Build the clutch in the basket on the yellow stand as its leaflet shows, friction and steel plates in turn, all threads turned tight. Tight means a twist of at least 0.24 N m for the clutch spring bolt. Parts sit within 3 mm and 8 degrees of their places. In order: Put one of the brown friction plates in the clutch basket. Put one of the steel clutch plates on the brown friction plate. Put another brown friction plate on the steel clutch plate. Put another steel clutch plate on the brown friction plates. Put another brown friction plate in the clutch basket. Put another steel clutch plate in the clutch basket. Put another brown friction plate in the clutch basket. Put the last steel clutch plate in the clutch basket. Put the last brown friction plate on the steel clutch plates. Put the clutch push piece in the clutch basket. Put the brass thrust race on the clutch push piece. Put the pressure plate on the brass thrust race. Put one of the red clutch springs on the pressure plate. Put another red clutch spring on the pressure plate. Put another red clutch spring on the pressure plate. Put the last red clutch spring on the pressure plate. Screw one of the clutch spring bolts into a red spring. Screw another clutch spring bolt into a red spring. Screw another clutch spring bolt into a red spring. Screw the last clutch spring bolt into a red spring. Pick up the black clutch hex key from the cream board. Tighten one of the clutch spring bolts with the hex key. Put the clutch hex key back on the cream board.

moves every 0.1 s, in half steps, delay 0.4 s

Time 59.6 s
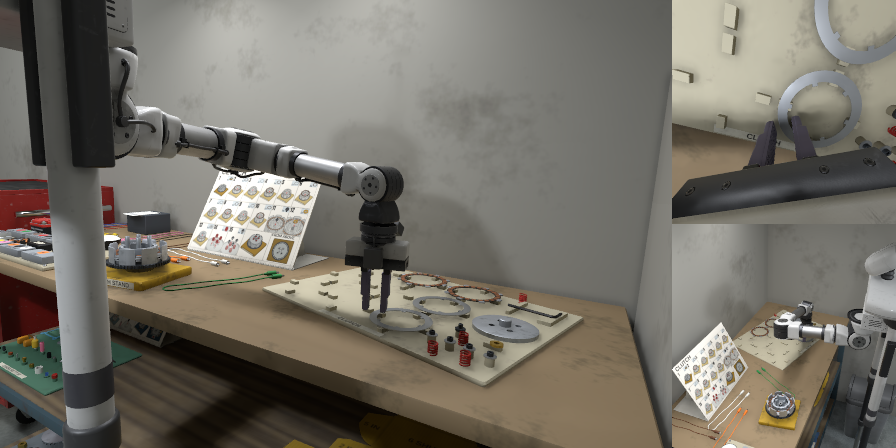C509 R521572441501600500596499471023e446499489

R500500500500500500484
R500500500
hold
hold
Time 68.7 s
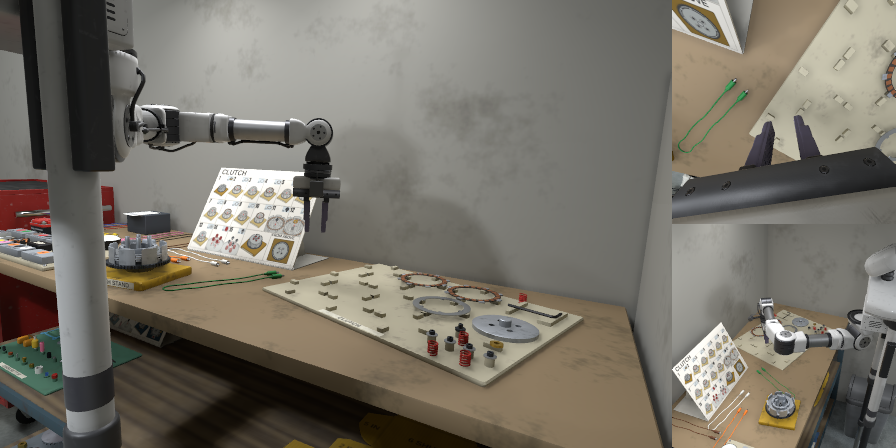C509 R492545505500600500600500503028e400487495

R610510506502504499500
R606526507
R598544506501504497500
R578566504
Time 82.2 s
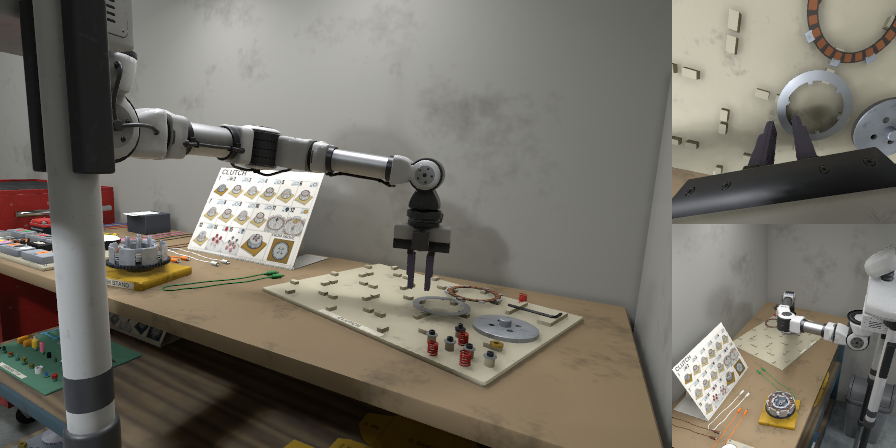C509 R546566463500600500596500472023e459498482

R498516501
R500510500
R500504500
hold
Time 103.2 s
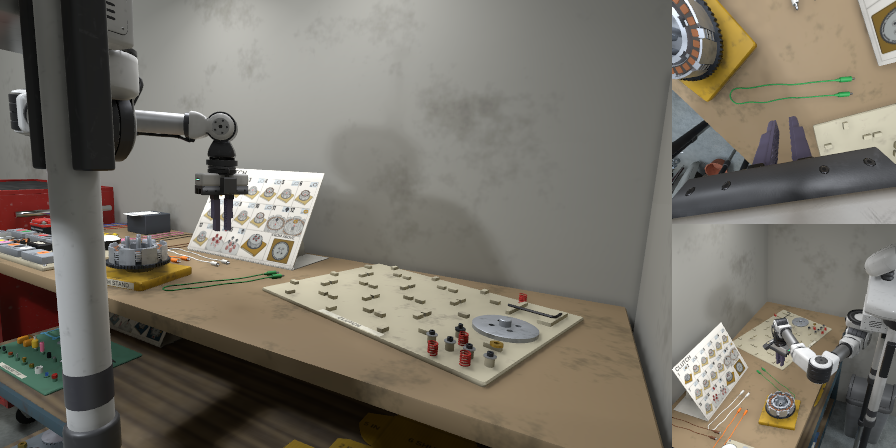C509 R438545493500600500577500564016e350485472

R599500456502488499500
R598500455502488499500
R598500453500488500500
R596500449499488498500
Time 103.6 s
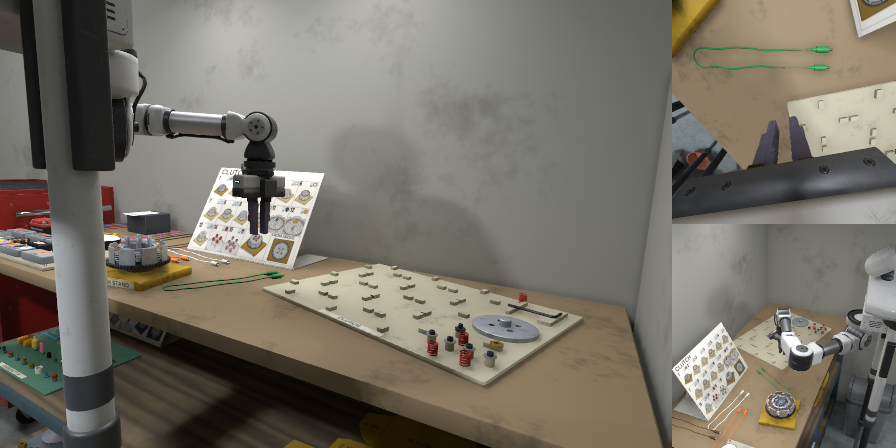C509 R461545486500600500570500572016e371484486

R595500445499488498500
R594500443500488500500
R594500443500488500500
R592500442500488500500
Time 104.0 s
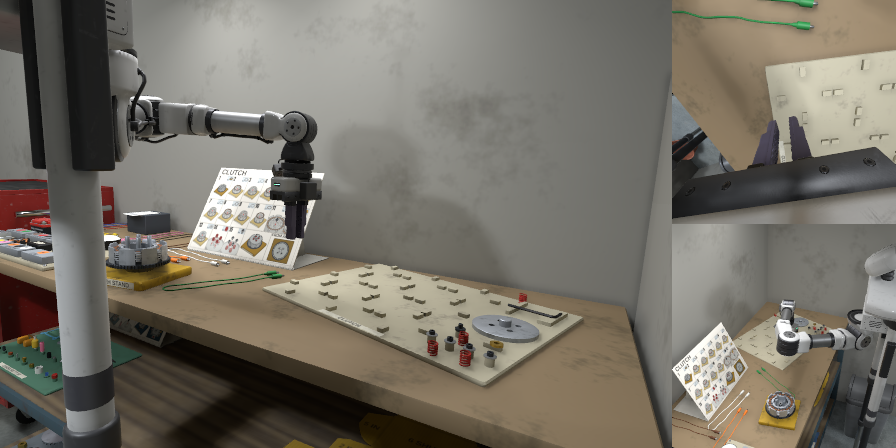C509 R482545476500600500563500578016e395482494

R591500440501488497500
R591500438501488497500e602508477
R591500438500488500500
R590500436500488500500
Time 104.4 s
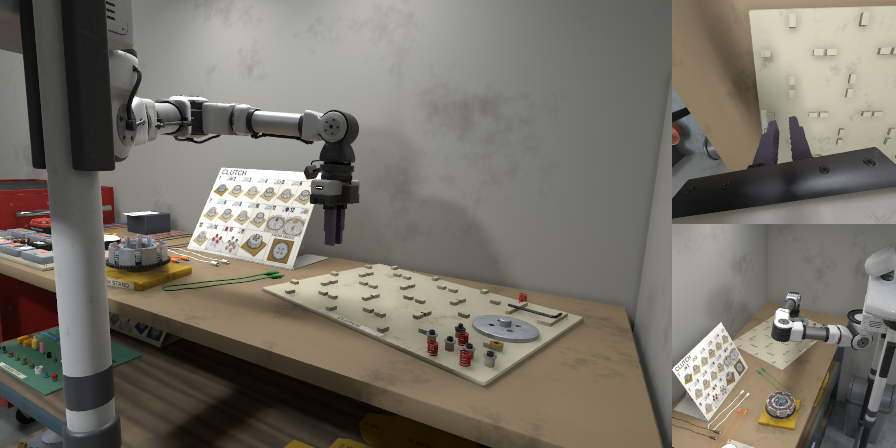C509 R503545464500600500555500583016e419482495

R587500435501488497500
R587500435501486497500
R587504435499486498500
R585518436499488498500
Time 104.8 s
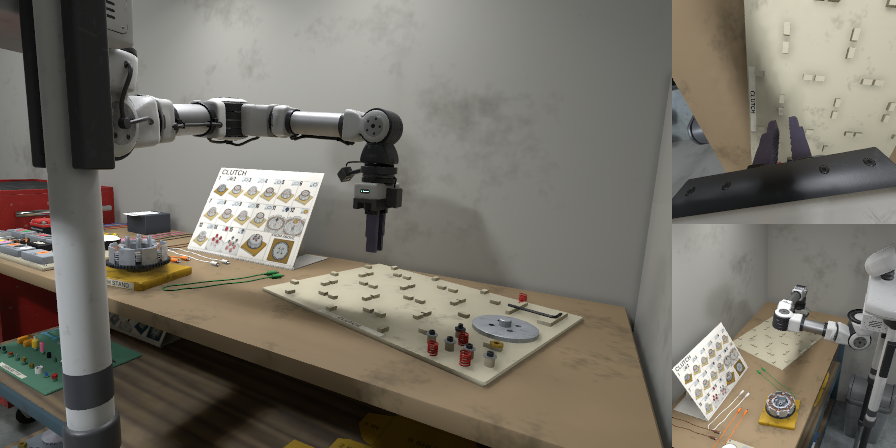C509 R523545451500600500547500588016e443483490

R580534440499488498500
R566556451500488500500
R547574464502490499500
R526568482501494497500
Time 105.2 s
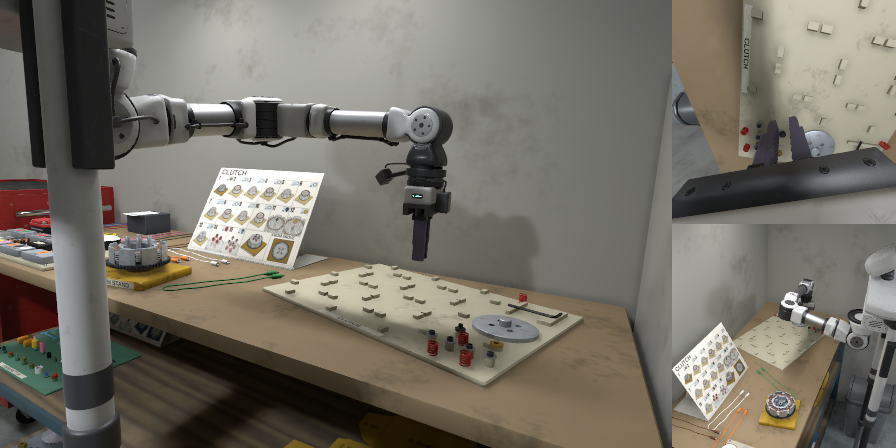C509 R543545436500600500538500592016e463483479

R509550495499496498500
R501526502
R498510501
hold
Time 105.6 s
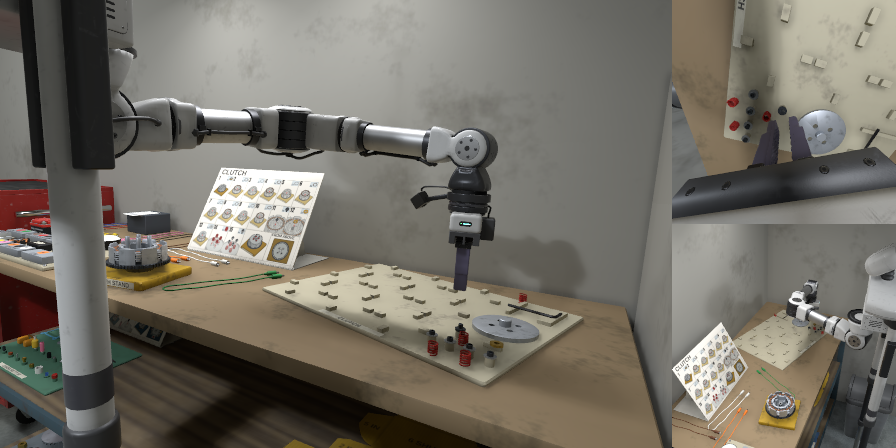C509 R557557425499600500530500595016e478489466

hold
hold
R498514501
R496528499
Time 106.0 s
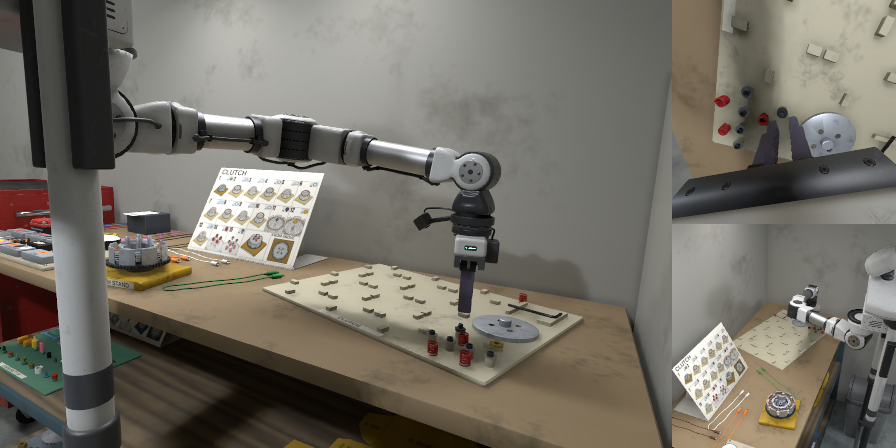C509 R558564425500600500528500596016e479493465

R496530499
R496526501499500498500
R496522501
R497518499
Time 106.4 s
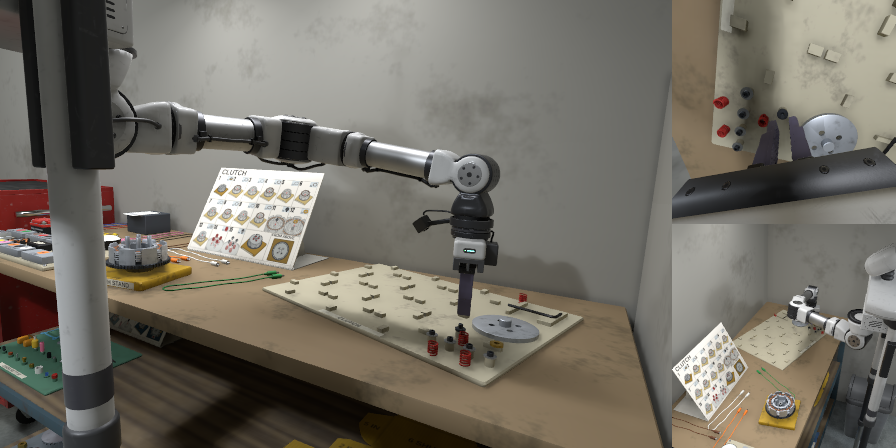C509 R558566425500600500528500596016e479494466

hold
hold
R500500500500500500484
hold
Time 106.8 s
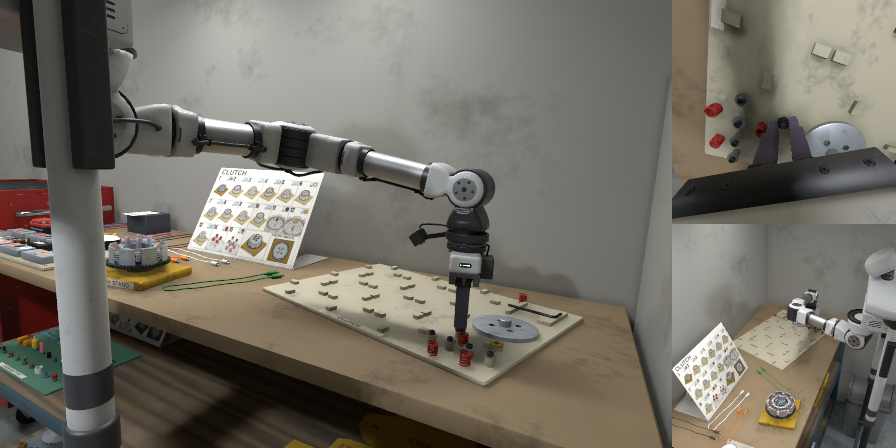C509 R557571425501600499528500596016e478497466

hold
hold
hold
hold
R500490500
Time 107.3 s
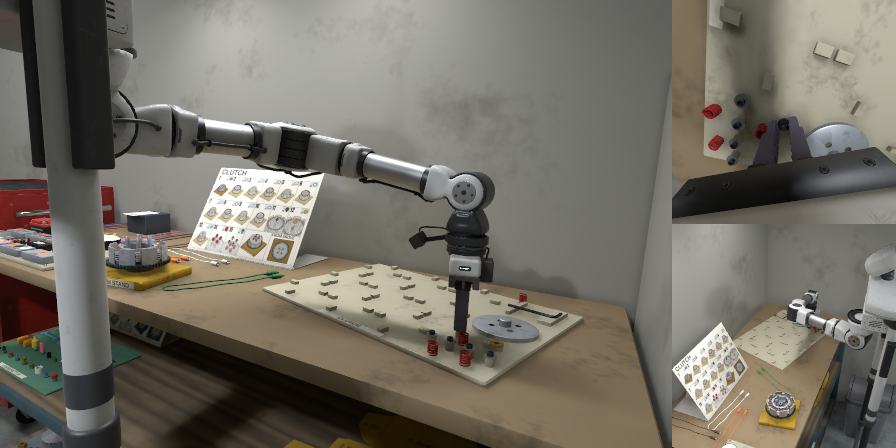C509 R557572425501600499528500596009e478497466

R500482500
R500474500
R501468502
R493446505
R484426510
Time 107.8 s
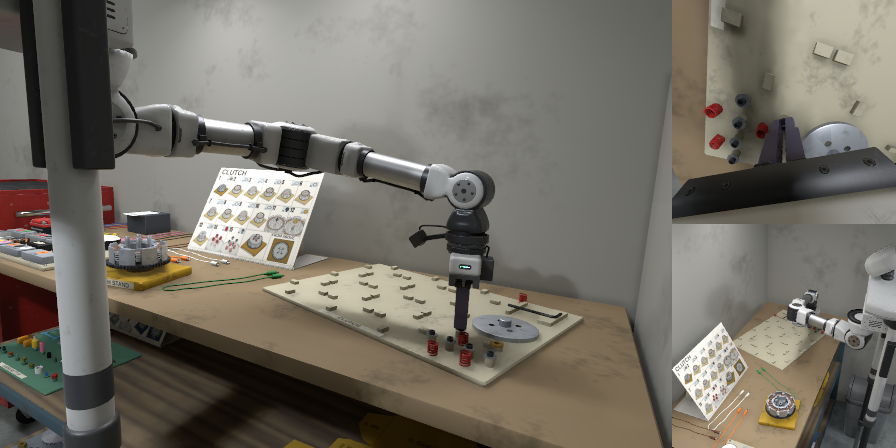C509 R557570425501600499528500596006e478497466

R468414522
R450418533501502502500
R437432544
R425448552
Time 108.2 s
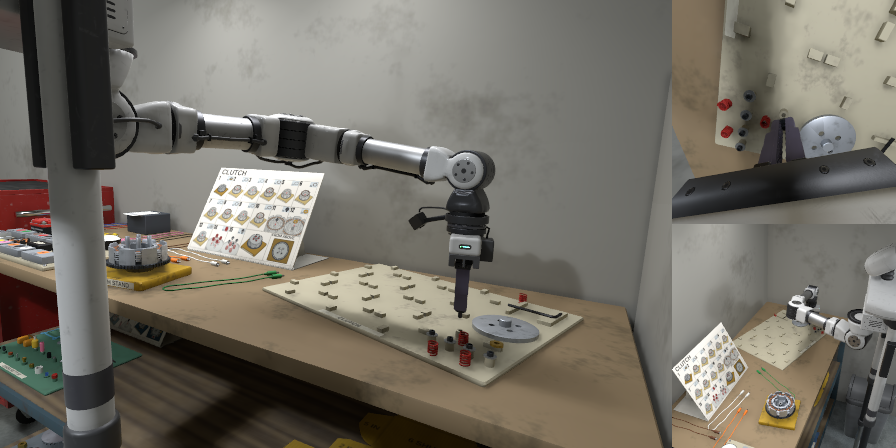C509 R556563425501600499528500596006e477493467

R416466557e414488558
R413482559499502503500e412492552
R411496561e409494547
R409498562e400500546
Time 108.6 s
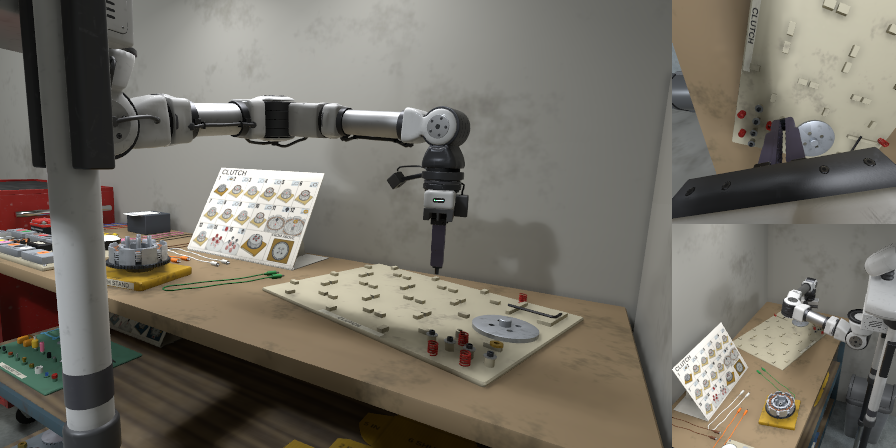C509 R545545433501600500529500596006e468483475

R409500560e399498538
R409502560e398496530
R411502559500502500500e394502525
R411500559
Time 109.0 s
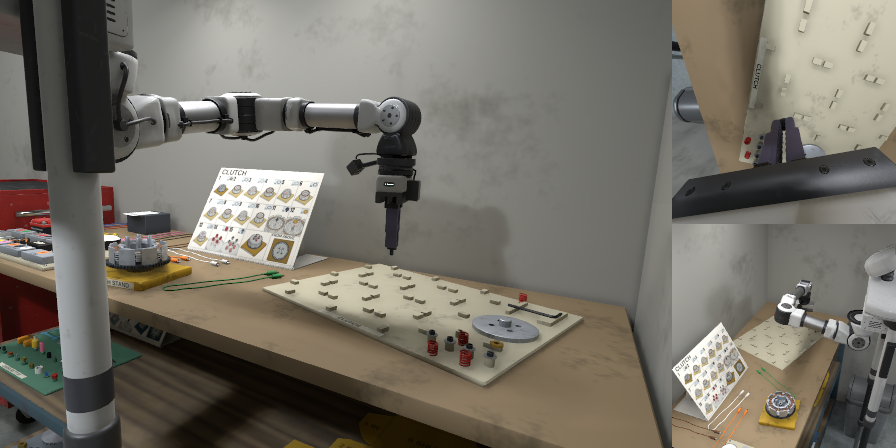C509 R525541446501600500530500595006e448480487

R408500558499502503500
R408500558
R410500557
R409500555
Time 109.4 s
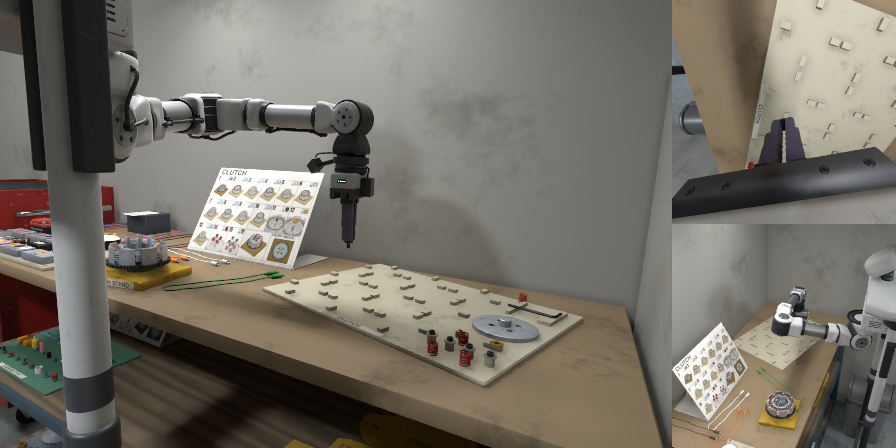C509 R506541459501600500531500595006e425480494

R406500552500502500500
R405500550
R405500550e395512467
R405500549e397512460
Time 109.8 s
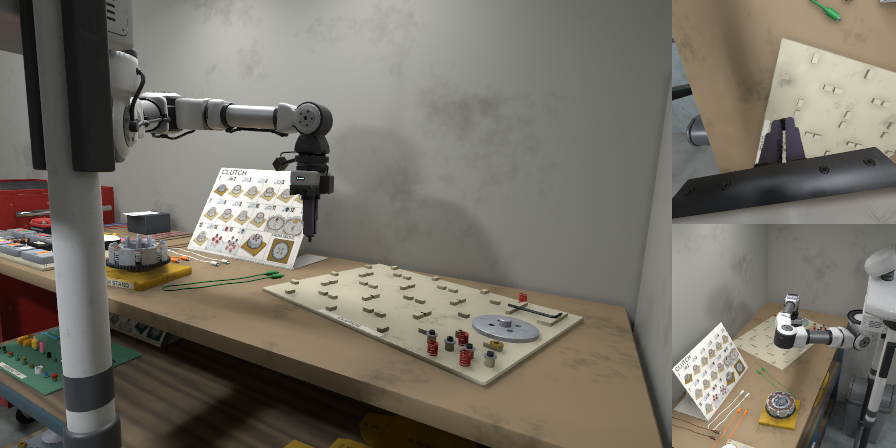C509 R485541471501600500532500595006e401480494

R402500545e400510453
R401500544501502502500
R401500539
R401500537
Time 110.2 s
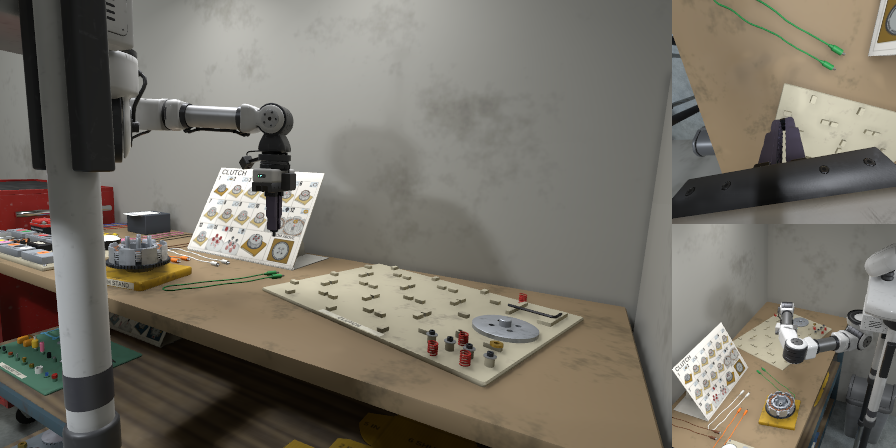C509 R465541482501600500533500595006e377482489

R398500536500500500500
R397500532500502500500
R396500529
R396500524e442514427
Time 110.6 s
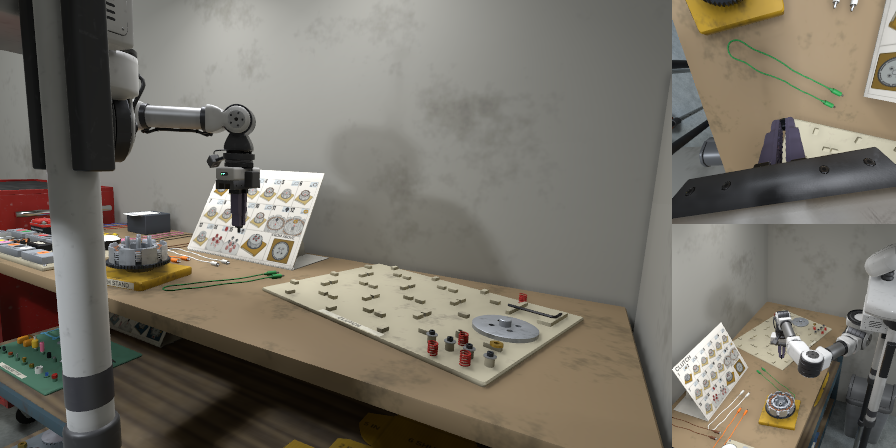C509 R446541490500600500533500594006e356484477

R395500520
R394500518
R395500514498502501500
R395500510
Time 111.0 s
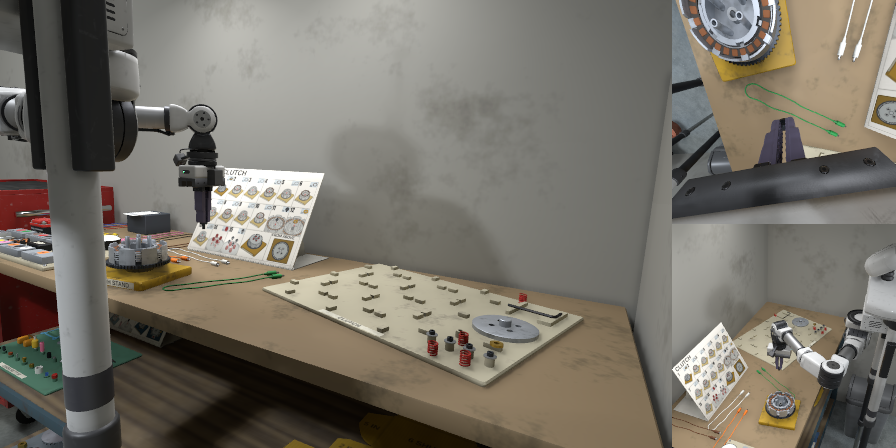C509 R420541497501600500534500594006e340485461

R404506504
R418512502
R449520501
R481524500
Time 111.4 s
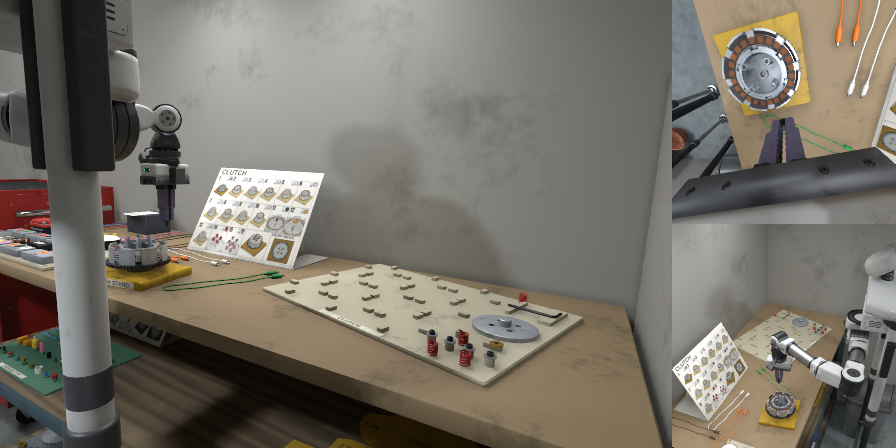C509 R400541500501600500535500594006e329488444

R498516501
hold
hold
hold
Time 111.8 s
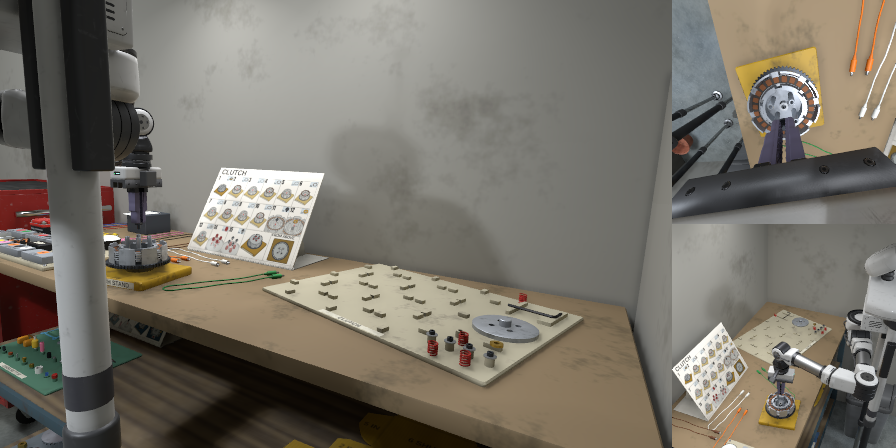C509 R382544501501600499535500594006e325490432

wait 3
R500504500503500501500
R500510500504500501500
R499526498
R499540498
R500542500
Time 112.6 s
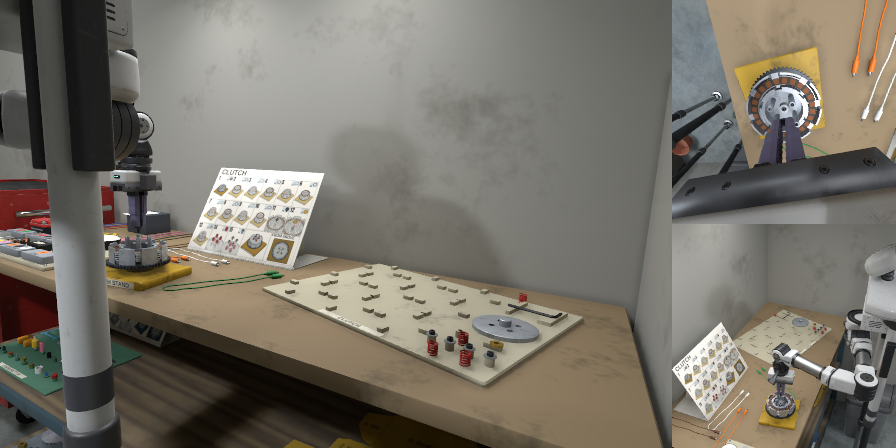C509 R382546501500600500535500594006e325491432

R500538500
R500532500e499522498
R500526500500502500510e499520498
hold
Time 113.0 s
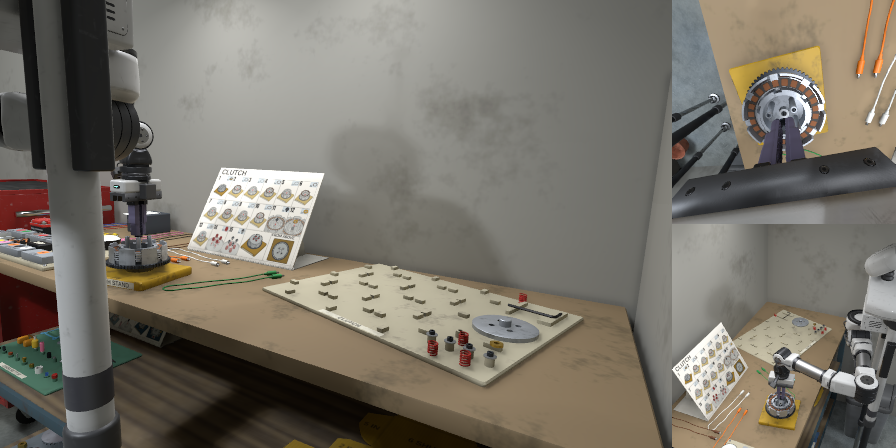C509 R382551501500600501535499594006e324493431

R502504499500500500500
hold
R500500500
hold
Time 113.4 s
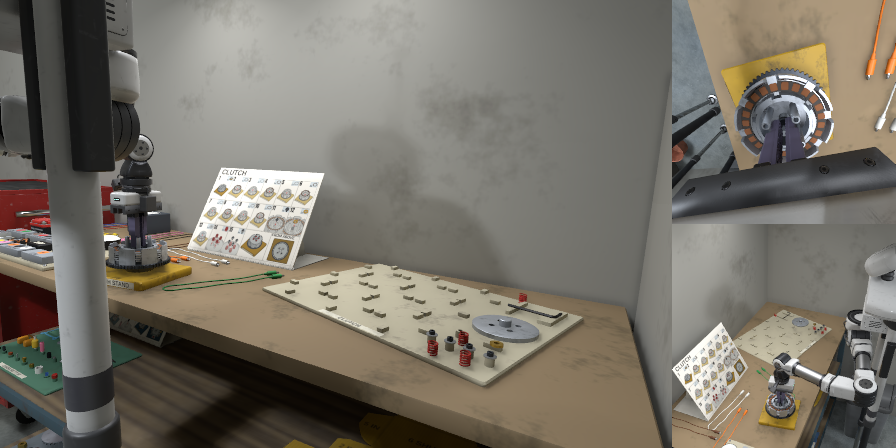C509 R382559501500600501536499593006e324498431

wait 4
R500484500
R500468500
R498452501
R506444500
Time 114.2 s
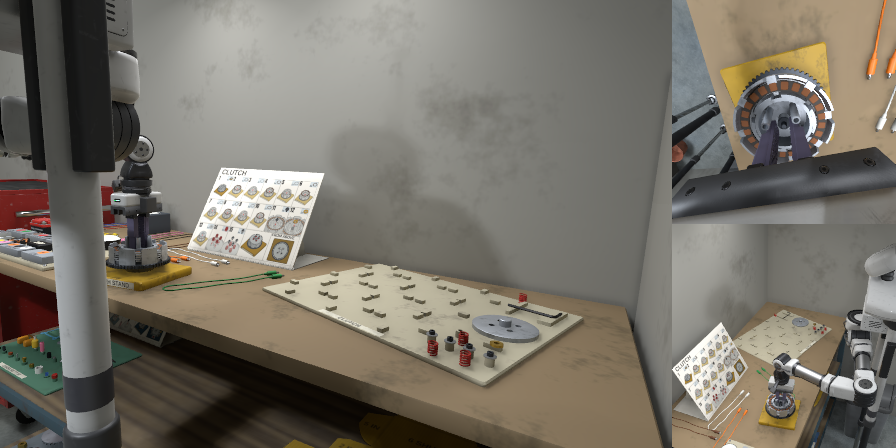C509 R382559501500600501536499593016e324498431

R543452502
R584470502500502500513
R604486501
R611496495500504500500
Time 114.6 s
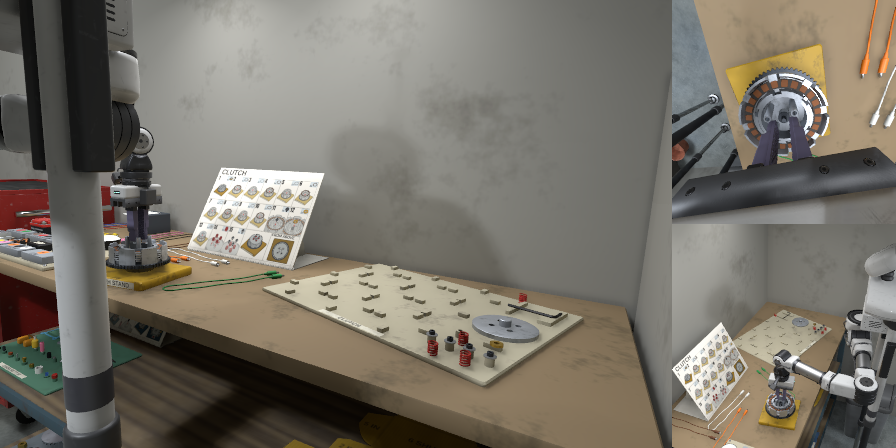C509 R382552501500600501536499593016e324495431

R610500488
R611502484500502500500e551502584
R609500478499502498500
R608500475499504498500
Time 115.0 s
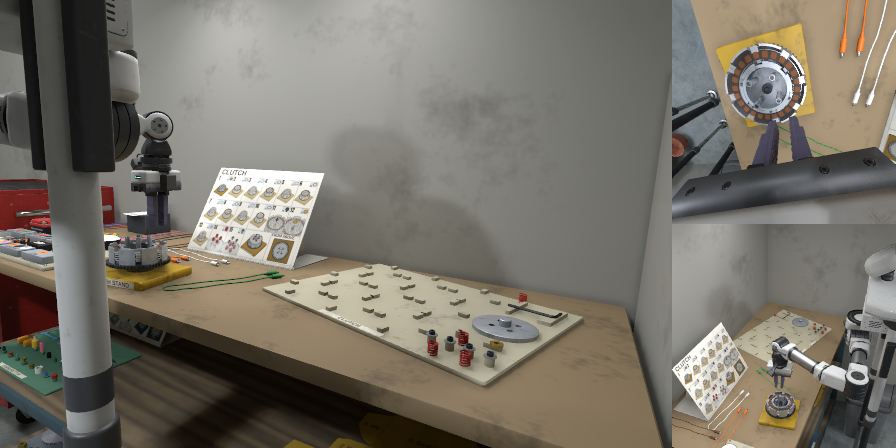C509 R397545501500600501537499593016e328490442

R608500468
R606500464500502500500
R604500459500502500500
R601500456500504500500
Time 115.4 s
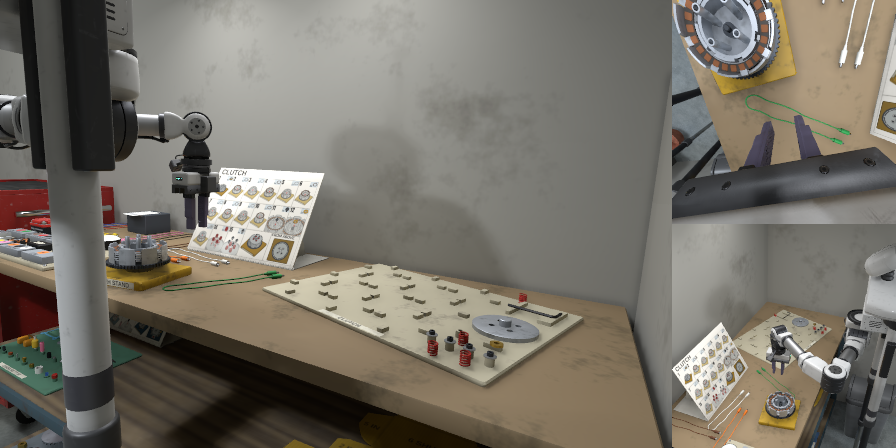C509 R421545498500600501538499592029e339489461

R600500452
R599500450499502498500
R598500446499502498500
R595500445500504500500e604502542
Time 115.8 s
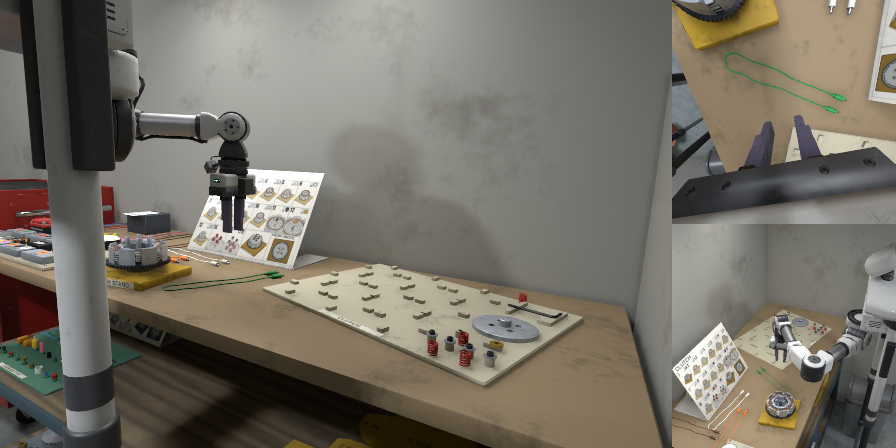C509 R445545491500600501540499592029e356487477

R594500441500504500500
R595500439
R592500438499502498500
R591500438499504498500
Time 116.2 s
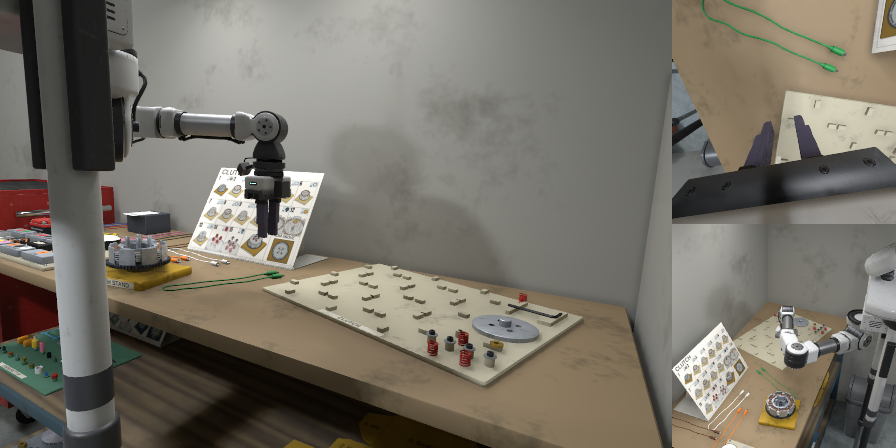C509 R464545481500600501542499591029e377486489

R590500436
R591500434500502500500
R591500434500504500500
R589500434
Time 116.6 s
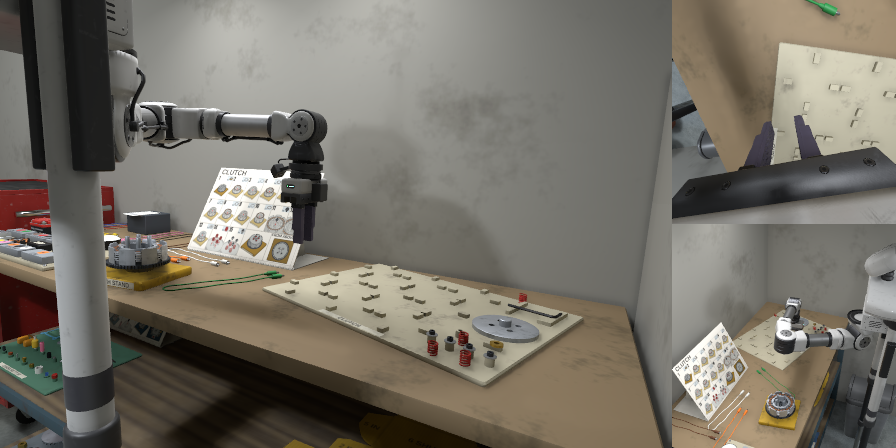C509 R487545467500600501544500590029e402485495

R589500434499502498500
R589500434501502497500
R591500434501504497500e600510458
R592500436
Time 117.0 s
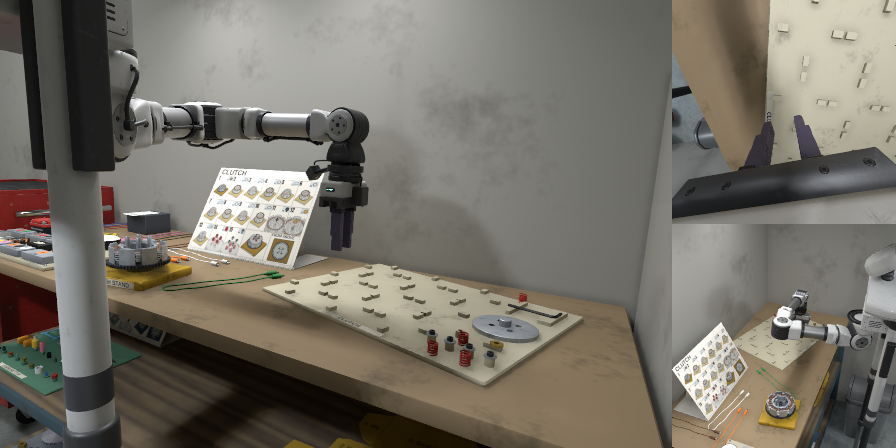C509 R507545453499600500546500589029e428485494

R592500438500502500500
R592500438500504500500
R593504439
R594510443499502498500
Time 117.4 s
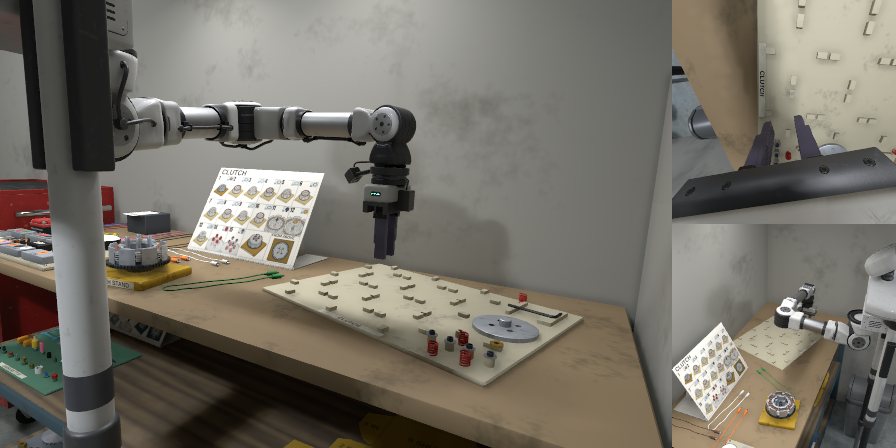C509 R527545438500600501548500588029e451485486

R592526448499502498500
R585544453499504498500
R570566463
R551578476501502497500
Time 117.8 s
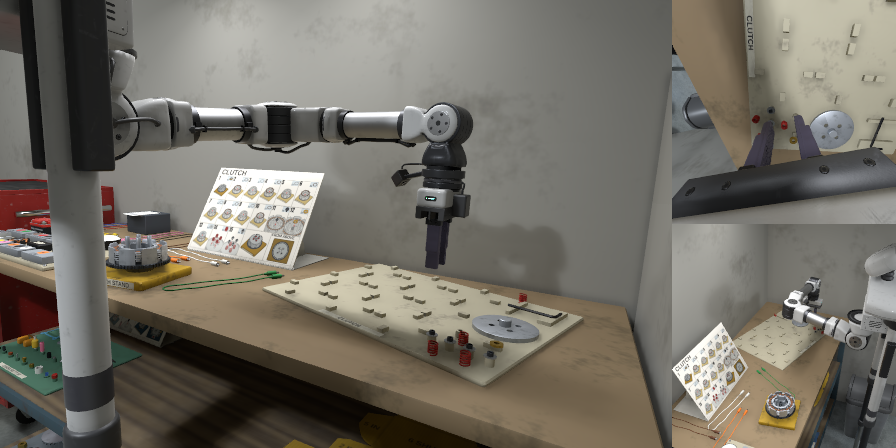C509 R547545425499600500550500587029e472486472

R528570490501502497500
R510552499
R501528502
hold
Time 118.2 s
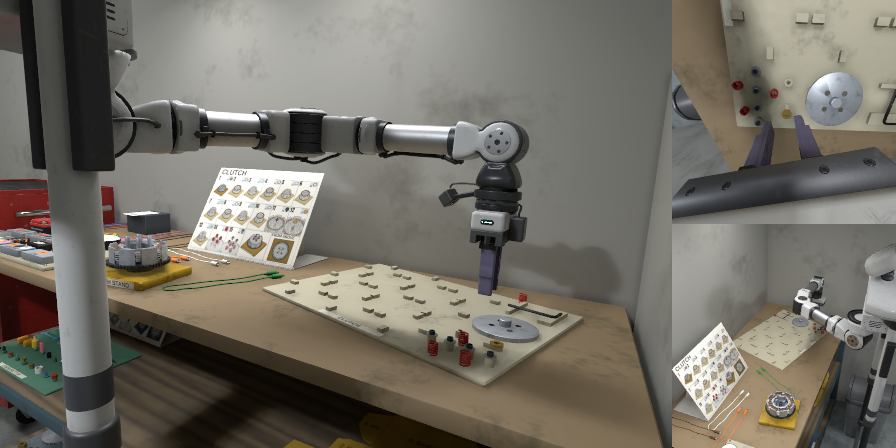C509 R564552415499600499552501586029e486492456

hold
R500500500
hold
hold
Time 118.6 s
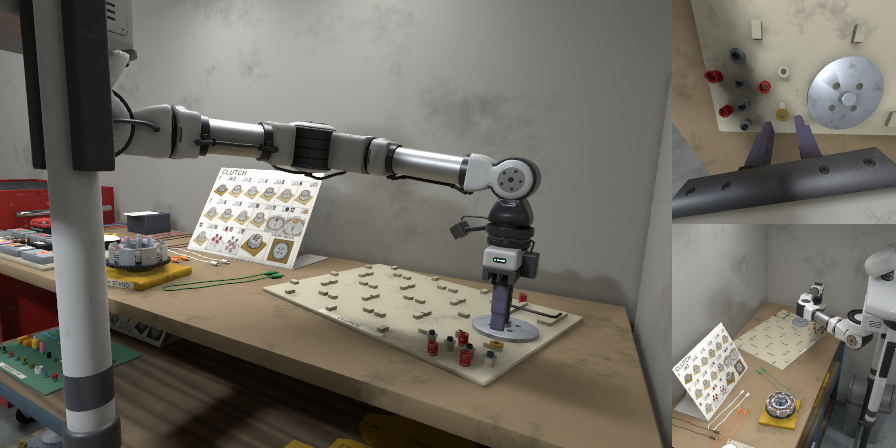C509 R569566413500600500552500585029e489498452

R499514498
R497528497
R497530499499500498500
R498524501
R497520499
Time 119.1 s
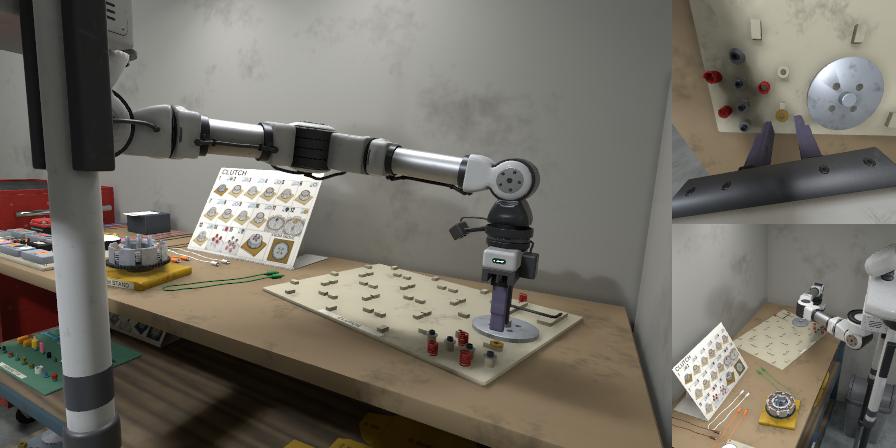C509 R569566413500600500552500585029e488498452

R499516498
hold
R500502500
R500500500500500500495
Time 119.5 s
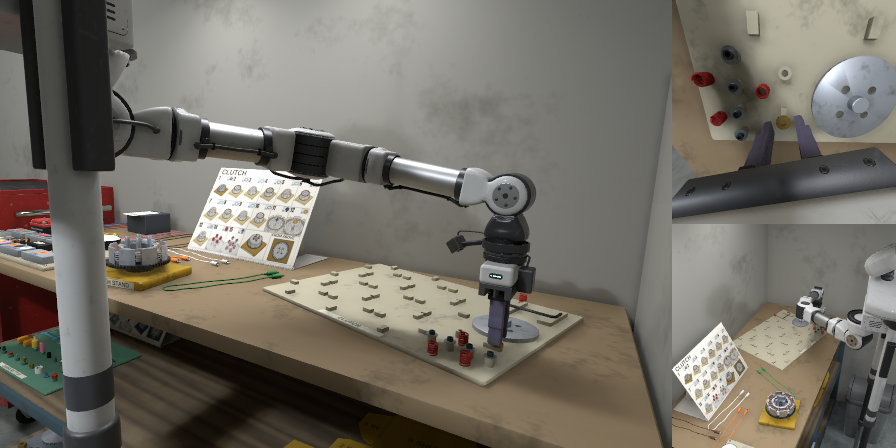C509 R568572413501600500552500585029e488500452

hold
hold
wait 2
R500500500500500500495
hold
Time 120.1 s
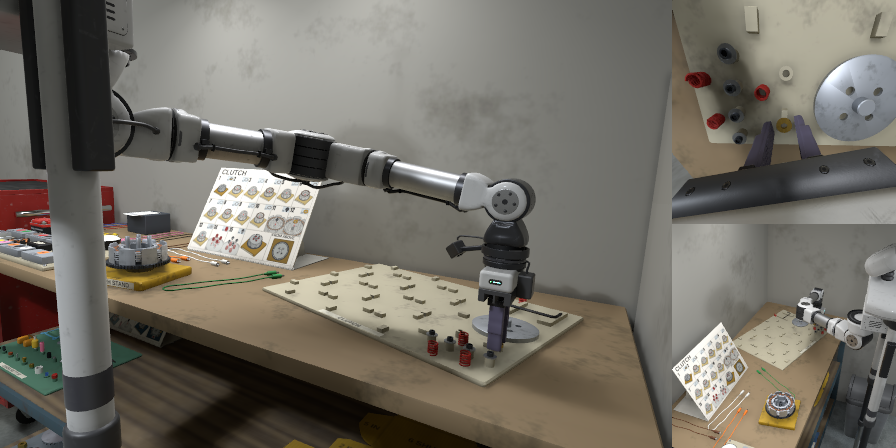C509 R568574413501600500552500585029e488502452

R500500500500500500495
hold
hold
hold
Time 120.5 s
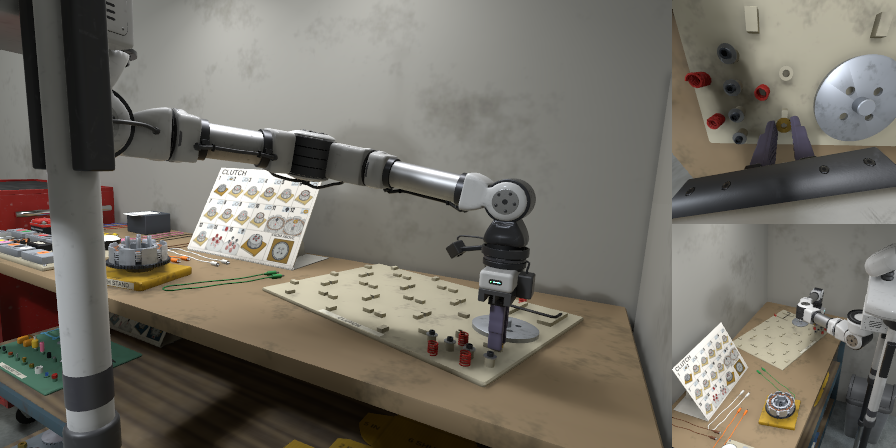C509 R568574412501600500552500585020e488502452

R500500500500500500495
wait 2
R500478500
R498454501
R487428507
R475412513498498501500
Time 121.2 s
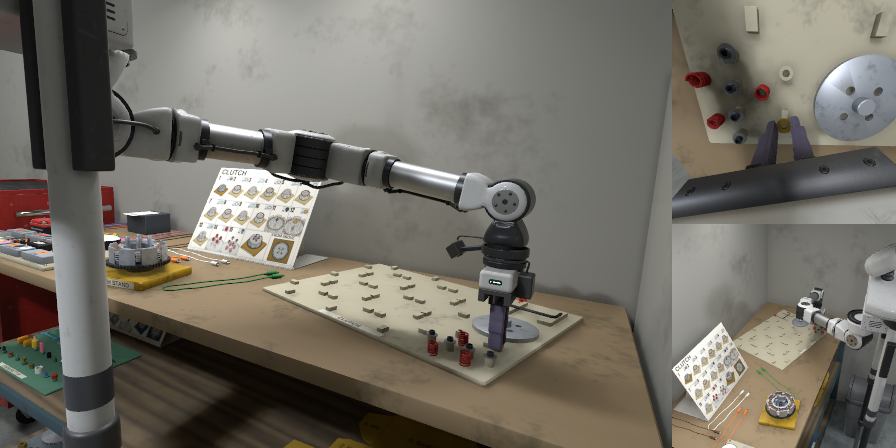C509 R568574412501600500552500585019e488502452

R454412525498496501500
R436426535
R422444544501498502500
R414462550501496502500
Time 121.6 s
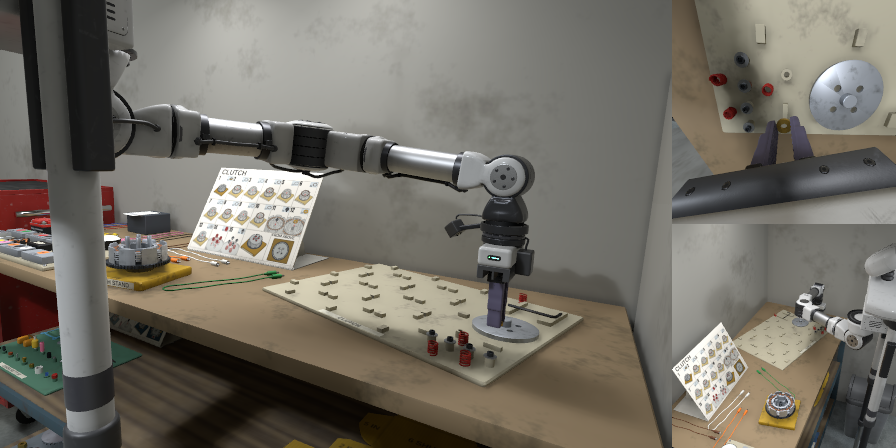C509 R567562413501600500552500585019e487497454

R411480555e422492572
R409492560499498503500
R409498562499498503500
R409500562499498503500
